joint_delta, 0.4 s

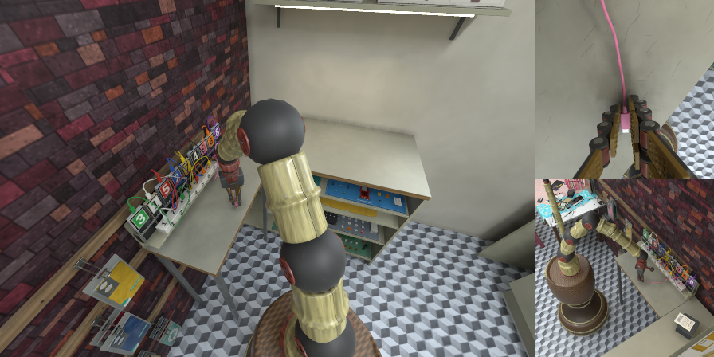R joints 6 25 7 103 0 43 -170, 609 -62 26, 2 0 -100, -28 -96 0, 11. Torso joints 113. Base. Camera 46 145 766, 58 -39 -72, -56 -83 0

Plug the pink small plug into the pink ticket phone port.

R467407506560363389603489 B500500500
